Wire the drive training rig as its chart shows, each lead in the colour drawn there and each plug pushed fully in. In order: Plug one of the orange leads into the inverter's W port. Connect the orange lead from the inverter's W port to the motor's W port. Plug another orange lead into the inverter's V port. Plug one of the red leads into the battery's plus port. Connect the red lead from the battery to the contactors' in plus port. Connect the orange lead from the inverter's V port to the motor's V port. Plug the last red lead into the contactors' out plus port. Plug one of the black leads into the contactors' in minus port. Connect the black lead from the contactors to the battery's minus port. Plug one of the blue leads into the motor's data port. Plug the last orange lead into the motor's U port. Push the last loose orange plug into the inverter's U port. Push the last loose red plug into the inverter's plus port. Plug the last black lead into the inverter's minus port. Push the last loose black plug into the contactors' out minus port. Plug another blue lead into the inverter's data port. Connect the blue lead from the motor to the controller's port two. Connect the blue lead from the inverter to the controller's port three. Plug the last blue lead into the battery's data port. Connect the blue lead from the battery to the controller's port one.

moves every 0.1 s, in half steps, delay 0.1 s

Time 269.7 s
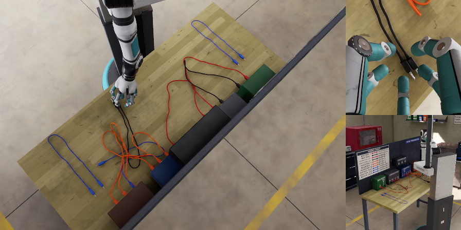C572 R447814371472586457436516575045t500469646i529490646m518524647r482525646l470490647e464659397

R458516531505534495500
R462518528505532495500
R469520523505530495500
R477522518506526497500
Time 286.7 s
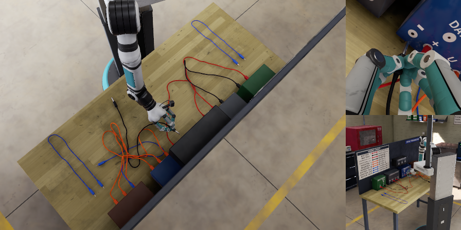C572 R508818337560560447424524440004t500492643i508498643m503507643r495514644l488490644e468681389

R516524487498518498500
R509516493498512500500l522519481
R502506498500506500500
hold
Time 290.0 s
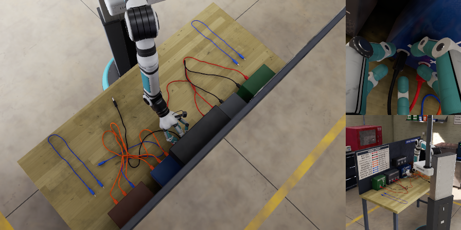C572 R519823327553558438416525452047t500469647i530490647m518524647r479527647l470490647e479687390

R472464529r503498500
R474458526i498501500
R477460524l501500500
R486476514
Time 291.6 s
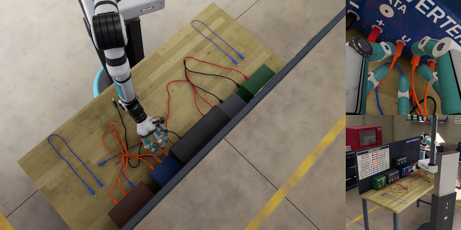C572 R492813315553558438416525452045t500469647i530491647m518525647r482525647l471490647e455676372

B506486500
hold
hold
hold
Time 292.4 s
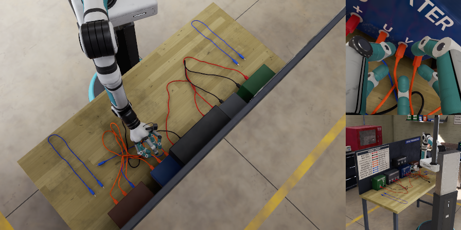C572 R486813309553558438416525452045t500469647i530491647m518525647r482525647l471490647e449676367

hold
R495496505500494500500
R489494510500486500500
R482492515500480500500
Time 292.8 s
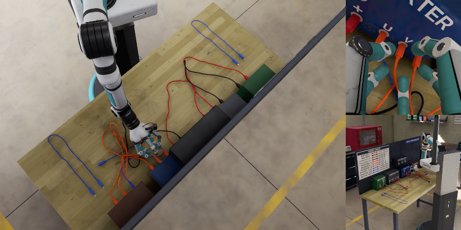C572 R486813310554558439417525450045t500469647i530491647m518525647r482525647l471490647e448676366

R477492520502474502500
R473492524502470502500
R472492527500466500500
R470492529500464502500
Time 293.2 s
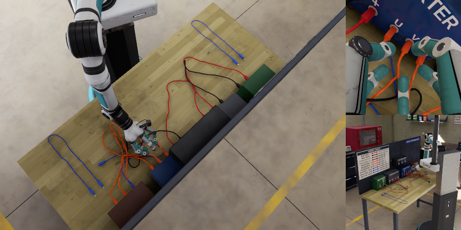C572 R482811314563559451427525436045t500469647i530491647m518525647r482525647l471490647e440674366

R468494529502462502500
R469494531502462502500
R471496533502464502500
R472496531500464502500
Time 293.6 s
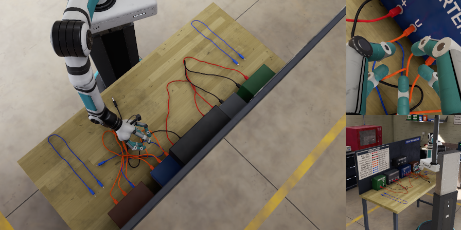C572 R476810321574561470447524418045t500469647i530491647m518525647r482525647l471490647e430674365

R470498531500462502500
R470498531500462502500
R471498533500462502500
R471498533500462502500
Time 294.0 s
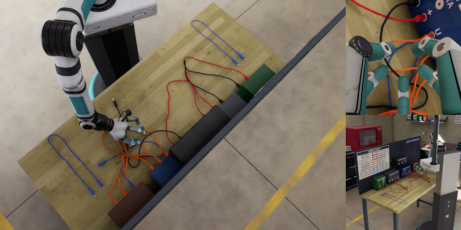C572 R470810328578562492472524407045t500469647i530491647m518525647r482525647l471490647e424675366

R472498531501462504500
R472498531501462504500
R473498533500462502500
R473500533500462502500
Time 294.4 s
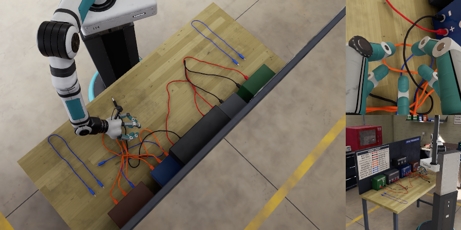C572 R463810335576563514499523403045t500469647i530491647m518525647r482525647l471490647e421676365

R474500530500462502500
R474500530500462502500
R474500530498462502500
R474502530498462502500
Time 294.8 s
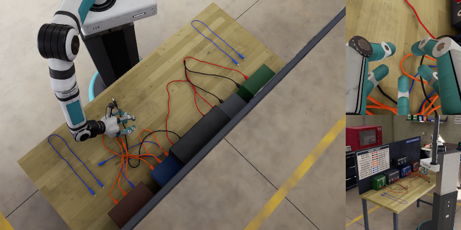C572 R457810343568564535526524406045t500469647i530491647m518525647r482525647l471490647e420678365

R475502532498462502500
R475502532498462502500
R477502532500462502500
R476504530498462502500
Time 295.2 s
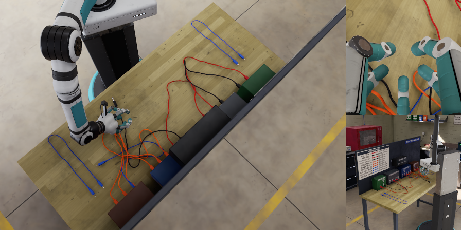C572 R451811350554566552552523418045t500469647i530491647m518525647r482525647l471490647e422679364

R476504530498462502500
R476504530498462502500
R478506530498462502500
R478506530498464500500
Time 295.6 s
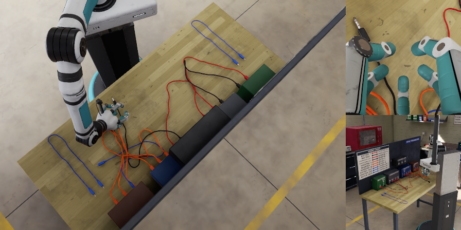C572 R445812356536567565573523436045t500469647i530491647m518525647r482525647l471490647e426680364

R478506528498464500500
R478508528498462500500
R480508527498462500500
R482510527496462503500
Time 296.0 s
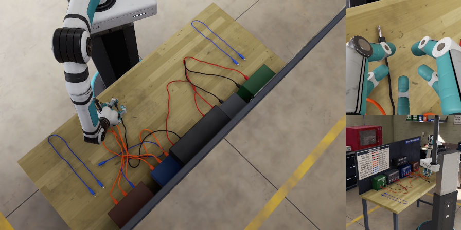C572 R440814363516568571588522459045t500469647i530491647m518525647r482525647l471490647e430680364

R484512525496462503500
R484514525498462500500
R485516521498462500500
R489516518498466500500
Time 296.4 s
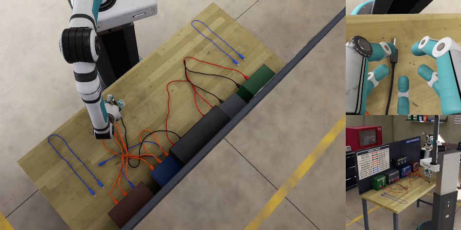C572 R435817368495570572596522485045t500469647i530491647m518525647r482525647l471490647e436680364

R492516513498472500500
R495514509498478500500
R497512507498484500500
R498506502500490500500
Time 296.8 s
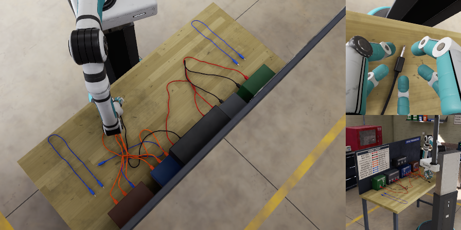C572 R433821370479570568597522507045t500469647i530491647m518525647r482525647l471490647e442681364

hold
hold
R498500502
hold
R498498502
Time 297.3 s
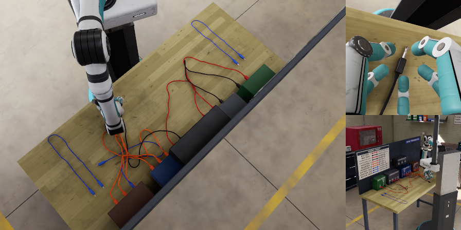C572 R433822371476570567597522511045t500469647i530491647m518525647r482525647l471490647e443682364

R498498502
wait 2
R506506513500498498500
R512514524498496498500
R512522524498496500500
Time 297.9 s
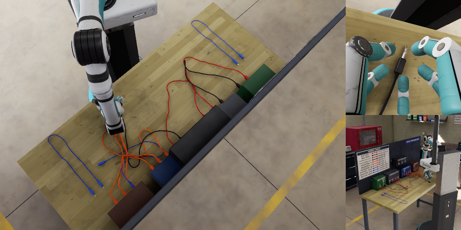C572 R433823372476571567597522511045t500469647i530491647m518525647r482525647l471490647e443682364

R511526519500496500500
R506526511
R501522504
R498518500
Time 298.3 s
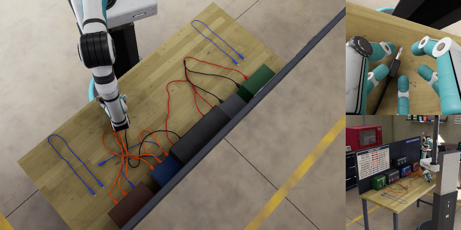C572 R436828376474571566597522514045t500469647i530491647m518525647r482525647l471490647e447686364

R498514502
R498506500
hold
Rt500502500i498501500m499498500r499498500l500502500
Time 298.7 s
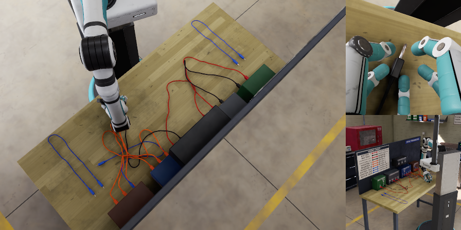C572 R436831375475571566597522514044t500469647i530491647m518525647r484525646l473490646e447689363

Rt500506500i494502500m497495500r501495500l504503500
Rt500509500i491503500m495493500r503493501l507504501
Rt500511500i489503500m494491500r505491501l509504501
Rt500511500i489503500m493491500r507491500l511503500
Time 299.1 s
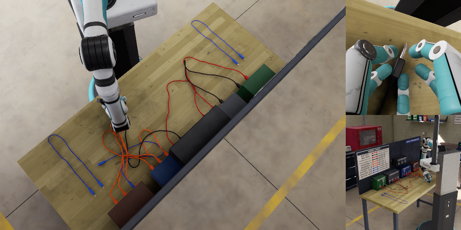C572 R436831375475571566597522514032t500476647i523493647m515520647r486520647l477492647e447689363

Rt500509500i489503499m493491500r500500499l500500499
Ri493502499m496495499r498501498
Rt500502499i498501499r502494498l504504498
Rt500506496i492503494m495493494r508486494l514506494
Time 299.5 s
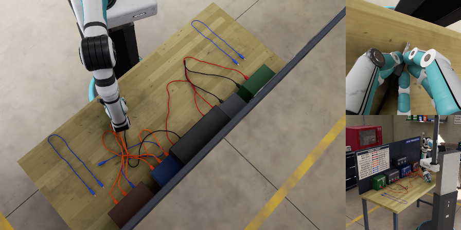C572 R436831375475571566597522514017t500487647i512496647m508511647r488519647l479492647e447689363

Rt500513491i482506487m489485487r514478487l524509487
Rt500519487i474508479m484478479r517472478l530513478
Rt500518487i475508480r515472477l528515478
Rt500511493i483505488m490485488r510479485l520513486
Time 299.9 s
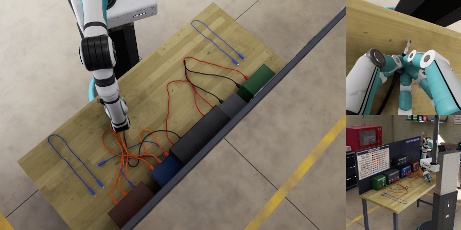C572 R436831375475571566597522514005t500491643i508498643m505507643r495514645l488490645e447689363

Rt500510494i484505489m491487489r509480487l518512487
hold
hold
R498490502496502501500r509480486
